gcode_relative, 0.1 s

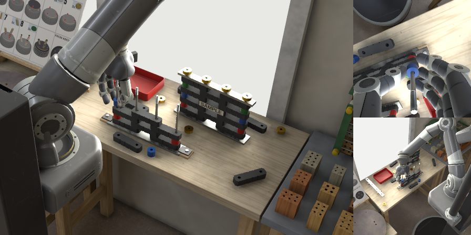R 484 137 945, 0 2 -100, 36 93 2, 19, tips 0 -21 176, 30 16 178, 0 21 179, -30 14 177. Base. Camera -554 -716 1975, 66 40 -63, 56 -83 6

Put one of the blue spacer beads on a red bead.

G91 G1 X0.1 Y0.2 Z-3.7 A0.0 B0.0 C0.0 S4.5
M100 (thumb) 0.0 -1.4 0.4
